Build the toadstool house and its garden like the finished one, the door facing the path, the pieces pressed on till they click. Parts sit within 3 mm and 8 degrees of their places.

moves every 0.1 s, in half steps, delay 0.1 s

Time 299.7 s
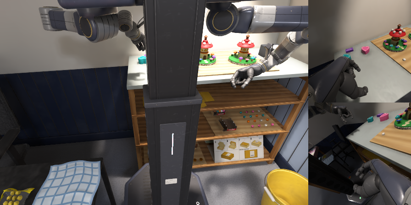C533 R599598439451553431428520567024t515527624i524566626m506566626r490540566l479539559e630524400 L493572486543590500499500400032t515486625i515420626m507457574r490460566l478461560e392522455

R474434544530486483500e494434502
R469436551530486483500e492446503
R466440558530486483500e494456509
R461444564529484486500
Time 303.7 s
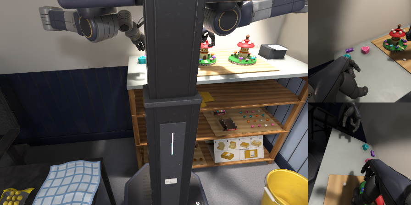C533 R568570499500600500409500541027t517517607i517574607m506543574r490540566l479539559e631509425 L493572486543590500499500400032t515486625i515420626m507457574r490460566l478461560e392522455

R497518499500506500500t500504500i500495500
R497522499500506500500i500497500
R497526499500508500500t500499500e498502508
R497532499500508500500t500502500e501498504
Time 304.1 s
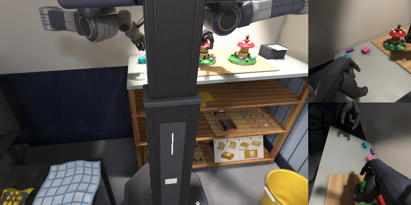C533 R567575499500600500411500545018t517523607i517568608m506543574r490540566l479539559e631510425 L493572486543590500499500400032t515486625i515420626m507457574r490460566l478461560e392522455

R497536499500510500500t500504500e500506507
R496536501500512500500t500503499i500497499e502510506
R496536501502512499500t501509497i502490496m500500497r500500498l500500498e499508510
R497538499502512499500t500502499i500498499m500500499r499500500l500499500e499506510
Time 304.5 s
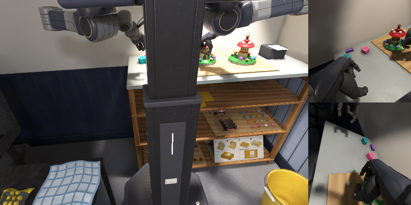C533 R567583500500600500415500553013t517526606i517566607m506543574r490540566l479539559e631511426 L493572486543590500499500400032t515486625i515420626m507457574r490460566l478461560e392522455

R497538499500512500500t500500501i499502501m500500501r500500501l500500501e499504513
R496536501500512500500e498502516
R496532501502512499500e499500513
R497528499502508499500e499502513
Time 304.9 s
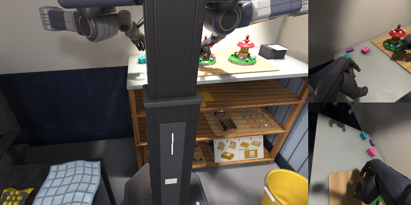C533 R566592500500600500420500560012t517528606i517566607m506543574r490540566l479539560e631512429 L493572486543590500499500400032t515486625i515420626m507457574r490460566l478461560e392522455

R499524498500506500500i500501500e499506510
R499520498e499506510
R499516498500502500500
R499510498
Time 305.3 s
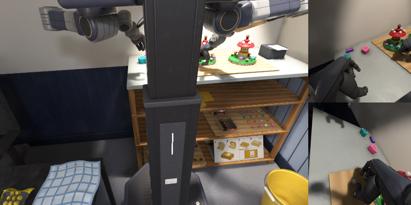C533 R566597501500600500423500563013t517528607i517567607m506543575r490540566l479539560e631513431 L493572486543590500499500400032t515486625i515420626m507457574r490460566l478461560e392522455

R499506498
R499502498
hold
hold
R501508497
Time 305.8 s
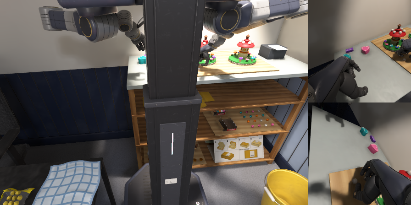C533 R566599501500600500423500564013t517528607i517567607m506543575r490540566l479539560e631513432 L493572486543590500499500400032t515486625i515420626m507457574r490460566l478461560e392521455

R502516499
R500524500501502502500
R499528498
R501524497
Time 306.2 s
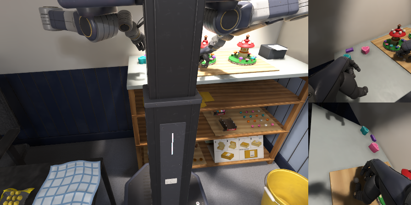C533 R566602501500600500423500564013t517528607i517567607m506543575r490540566l479539560e631516432 L493572486543590500499500400032t515486625i515420626m507457574r490460566l478461560e392521455

R501516497
R499506498
hold
hold
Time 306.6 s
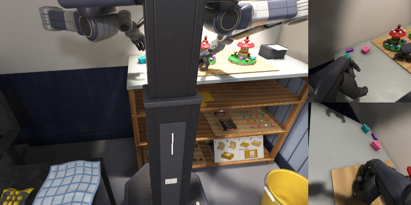C533 R566606501500600500423500564013t517528607i517567607m506543575r490540566l479539560e631519432 L493572486543590500499500400032t515486625i515420626m507457574r490460566l478461560e392521455

Rt500504500i500496500
Rt501505500
Ri501495500
Ri501495500
Rt500501500i501495500
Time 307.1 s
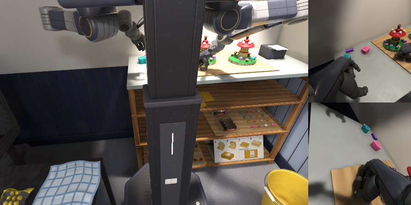C533 R566606501500600500423500564007t518532607i518563608m506543574r490540566l479539560e631519432 L493572486543590500499500400032t515486625i515420626m507457574r490460566l478461560e392521455

Rt500501500i500495500
Rt500499499i500499499m500500499
Rt500502498i500498498m500500497r500500497l500500498
hold
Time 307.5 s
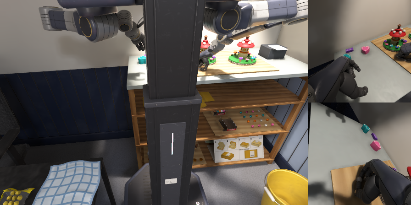C533 R566606501500600500423500564005t518532607i518560608m506543574r490540566l479539560e631519432 L493572486543590500499500400032t515486625i515420626m507457574r490460566l478461560e392521455

R499492498t500504498i500496499m500500497l501500497e497490507
R499484498m500500497r500500497l501500497
R499476498i501496499m500500497
R499474498m500500497r500500497l500500498
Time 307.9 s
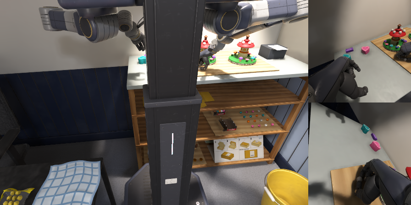C533 R566605501500600500423500564004t518533606i518559608m506543571r490540563l479539557e631517433 L493572486543590500499500400032t515486625i515420626m507457574r490460566l478461560e392522455

R498484497i501496498m500500497r500500497l500500498
hold
Rt500502499m500500497r499501498l500501498
hold
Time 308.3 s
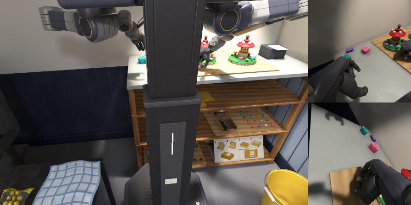C533 R566601501500600500424500564003t518533606i518560608m506543567r491540559l479540554e631515432 L493572486543590500499500400032t515486625i515420626m507457574r490460566l478461560e392522455

R501496497
R502486499m500501499r500501499l500501499
R500470500
R501446504
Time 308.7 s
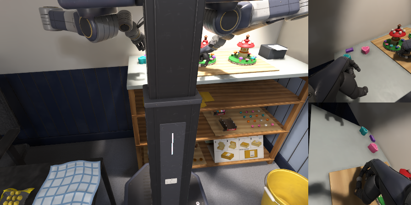C533 R566599501500600500423500564004t518533606i518560608m506544565r490541558l478541553e631515431 L493572486543590500499500400032t515486625i515420626m507457574r490460566l478461560e392522455

R504424509502498499500e497466488
R509414521503494501500e498472489
R512410533501494502500e499482496
R518414546502492503500e498494511
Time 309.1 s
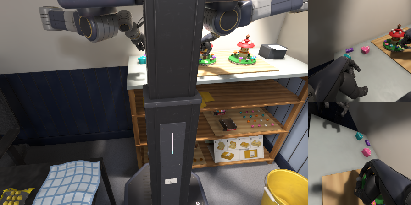C533 R568582505500600502422499562004t518533606i518560608m506544564r490542558l478541552e631509428 L493572486543590500499500400032t515486625i515420626m507457574r490460566l478461560e392522455

R522422555503490505500e496502524
R525430565503488505500e495508539
R527436571505486504500e490510554
R530448576505486504500e487514561
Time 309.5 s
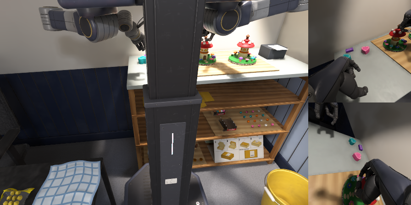C533 R573565518496600504417495556004t518533606i518560608m506544564r490542558l478541552e630509433 L493572486543590500499500400032t515486625i515420626m507457574r490460566l478461560e392522455

R533464579503486505500e483520569
R532488582503486505500e477526575
R531512580505486504500e473538575
R527534566505488504500e472540566
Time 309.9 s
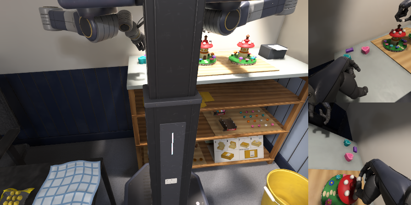C533 R580560537491599506412490545004t518533606i518560608m506544564r490542558l478541552e626513447 L493572486543590500499500400032t515486625i515420626m507457574r490460566l478461560e392521455

R523546550504492502500
R513540527503496501500 L499498496
R504528509
R500514500
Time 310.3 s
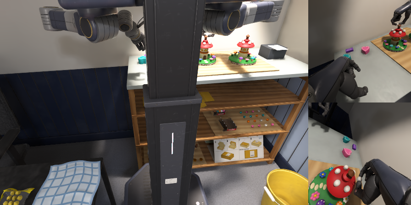C533 R584569546489599507409487540004t518533606i518560608m506544564r490542558l478541552e621521459 L493572486543590500499500400032t515486625i515420626m507457574r490460566l478461560e392522456

hold
hold
R499498498500500500500
hold
hold
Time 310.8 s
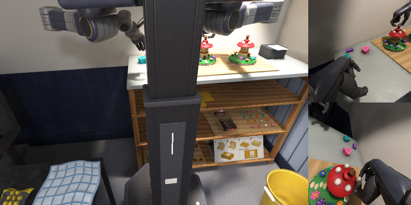C533 R584570547489599507409487540004t518533606i518560608m506544564r490542558l478541552e621522459 L493572486543590500499500400032t515486625i515420626m507457574r490460566l478461560e392522456

R498504497504500502500
R498508497506500506500t501502500i501495497r500501499
R499512498506500506500
R499514498505500504500
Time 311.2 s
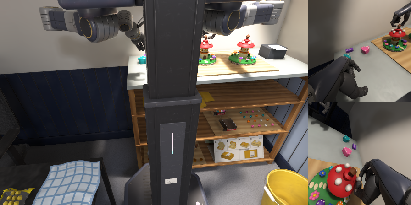C533 R584571547487599510410484540004t518533606i519559608m506544564r490542558l478541552e622524458 L493572486543590500499500400032t515486625i515420626m507457574r490460566l478461560e392522456

R498514497502500503500
R498514497
hold
hold
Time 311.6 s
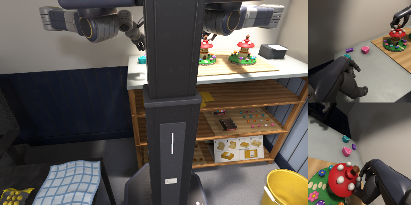C533 R584575547484598512410481539004t518533607i519559607m506544564r490542557l478541552e622528457 L493572486543590500499500400032t515486625i515420626m507457574r490460566l478461560e392522456

hold
hold
Rt500502499i500497499
Rt500501500i500499500
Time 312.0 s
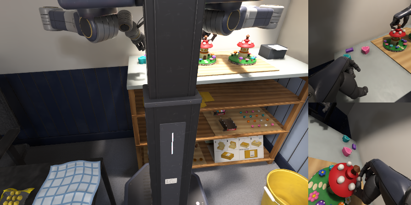C533 R584575547484598512410481539004t518533607i519559607m506544564r490542557l478541552e622528457 L493572486543590500499500400032t515486625i515420626m507457574r490460566l478461560e392522456

Rt500499500i500501500
Rt500497500i500502500
Rt500496500i500503499
Ri500503499
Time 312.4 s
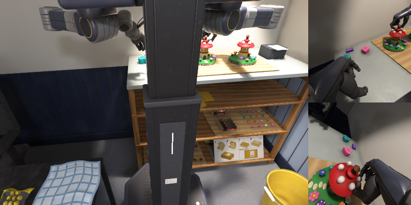C533 R584575547485598511410481539006t518532607i518561608m506544564r490542557l478541552e622528457 L493572486543590500499500400032t515486625i515420626m507457574r490460566l478461560e392522456

hold
Ri500502500m500500502r500499502l500499501
Rm500499505r500500503
Rt499500500i499501501m500500506r500499504l501497503
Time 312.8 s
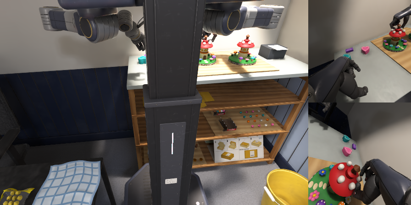C533 R584575547485598512410481539011t518528607i518564607m506544565r490542558l478541553e622528457 L493572486543590500499500400032t515486625i515420626m507457574r490460566l478461560e392522456

R499496498499500498500m500500506l501498503
R497490499495500492500m500500505r500498504l501499505
R497486499490500485500t500505500i501496500m500500504r500499505l500500505e490460521
R496484498487500484500i501495500
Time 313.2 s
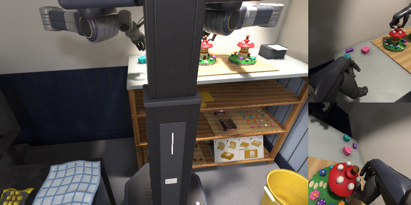C533 R584574547489599509409486540011t517529607i517565608m506544573r490540563l479539557e621526458 L493572486543590500499500400032t515486625i515420626m507457574r490460566l478461560e392522456

R496484498487500484500i501495500m500500501
R496488498491500487500t500502500i500495500
R499492498495500492500i500495500
Rt500502500i500495500
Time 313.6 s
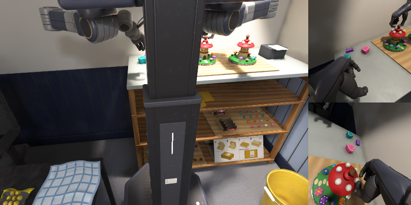C533 R584572547499600501409499540003t518534607i518559608m506544574r490540566l479539560e619518462 L493572486543590500499500400032t515486625i515420626m507457574r490460566l478461560e392522456

R499500498t500503500i501495500
R499508496t500503500i501495500
R498512497t500503500
R499514498t500503499i500497499
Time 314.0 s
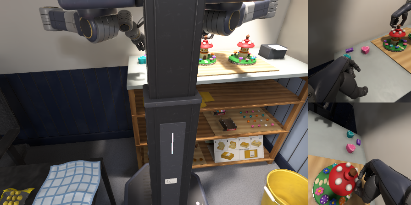C533 R584573546500600500409500540000t518536607i519553608m506544574r490540566l479539560e618518463 L493572486543590500499500400032t515486625i515420626m507457574r490460566l478461560e392522456

R501518497t500503500
R501522497t500504500
R501522497
R499524498
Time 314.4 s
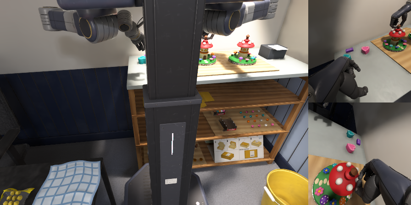C533 R584573546499600501409499541000t517538606i519552607m506544574r490540566l479539560e618519463 L493572485543590500499501400032t515486625i515420626m507457574r490460566l478461560e392522456

hold
hold
R499510498
R499498498500500500500t501500500i500500501
R499496498t501503498i500498499m500500498r500500498l501501498e503512498
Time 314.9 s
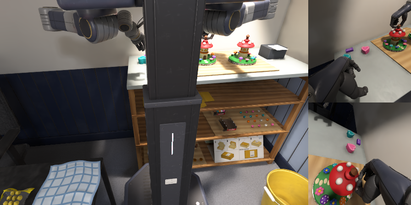C533 R584573546500600500409500541000t517538606i519552607m506544574r490540566l479539560e618519463 L493572486543590500499500400032t515486625i515420626m507457574r490460566l478461560e392522456

Rt501504498i501497499m500500497r500500497l501500497e500534500 Le501498502
Rm500500497l501500497e497546502
Rm500500497r500500497l500500497e493548504
Rt500503499i500497499m500500497r500500497e490546507
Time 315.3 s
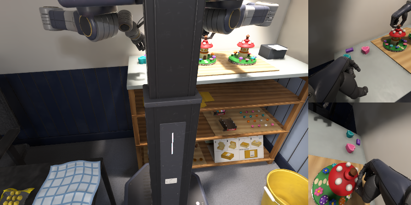C533 R584573547499600501409499541000t518539605i520551607m506544571r490540563l479539557e618526463 L493572486543590500499500400032t515486625i515420626m507457574r490460566l478461560e392522456

Rm500500497l500500498e488540508
Rm500500497r500500498l500500498e485540510
R498490497t500499500i500502500m500500499e485534510
R498476494500502500500t498488503i498514502m500500502r500500502l501500502e491514508
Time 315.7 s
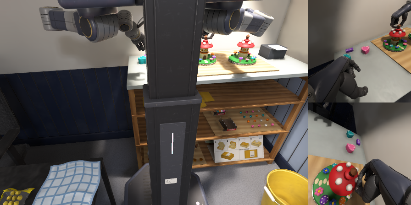C533 R584573546499600501409499541000t518539606i519550607m507544567r490540560l479539554e616535463 L493572486543590500499500400032t515486625i515420626m507457574r490460566l478461560e392522456

R496462483500508500500t498478503i496526502m500498504l501499503e508496490
R494454468500520500500t498478502i496526501m500498504r499501505l500500505e524492470
R490454456500528500500m500500505e531494456
R488458448500534500500r500500502
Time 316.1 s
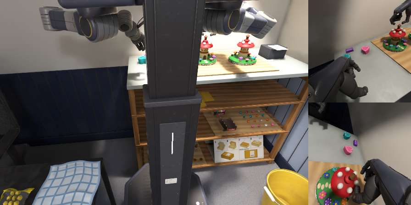C533 R583564542499600501414499550026t515518609i516576609m507542571r490540564l479539558e618536460 L493572486543590500499500400032t515486625i515420626m507457574r490460566l478461560e392522456

R488460446500536500500t500498500r500500502
R488462446500538500500t500499500
R486460445498538501500r500500501
R486456445498538501500e523474454
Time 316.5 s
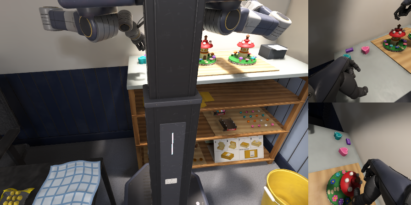C533 R581556530500600501431499572032t515515608i515580609m507543574r490541566l478539559e625536448 L493572486543590500499500400032t515486625i515420626m507457574r490460566l478461560e392522456

R487454444500538500500
R487454444498538501500
R487452444498538501500
R488452446498536501500
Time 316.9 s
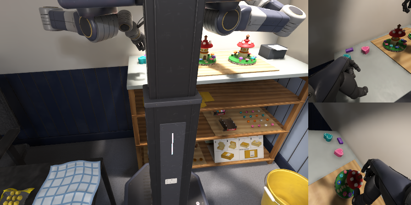C533 R578546518500600501455499589032t515515608i515580609m507543574r490541566l479539559e630530438 L493572486543590500499500400032t515486625i515420626m507457574r490460566l478461560e392522456

R488454448498536501500e508452476
R487458451498534501500e505450478
R490468459500526500500e502460482
R494482473500518500500
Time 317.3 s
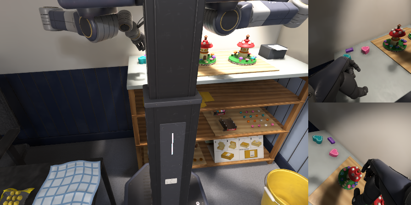C533 R576536507500600501480499598032t515515608i515580609m507543574r490541566l479539559e631520432 L493572486543590500499500400032t515486625i515420626m507457574r490460566l478461560e392522456

R497492488
R499498496498502501500
hold
hold
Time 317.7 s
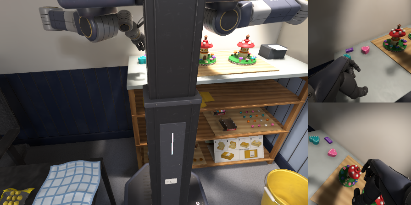C533 R575535505500600500486500599032t515515608i515580609m507543574r490541566l479539559e631516430 L493572486543590500499500400032t515486625i515420626m507457574r490460566l478461560e392522456

hold
hold
R498498497
hold
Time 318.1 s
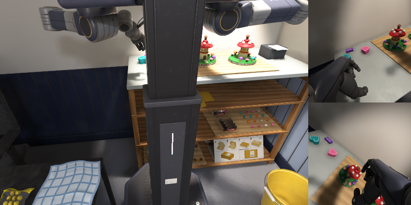C533 R575535505500600500486500599032t515515608i515580609m507543574r490541566l479539559e631516430 L493572486543590500499500400032t515486625i515420626m507457574r490460566l478461560e392522456

R498498497
hold
hold
hold
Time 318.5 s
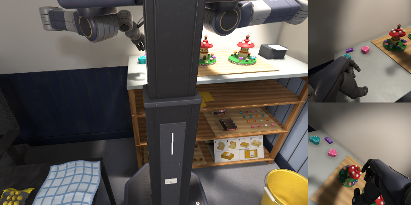C533 R575534505500600500486500599032t515515608i515580609m507543574r490541566l479539559e631516430 L493572486543590500499500400032t515486625i515420626m507457574r490460566l478461560e392522456

done
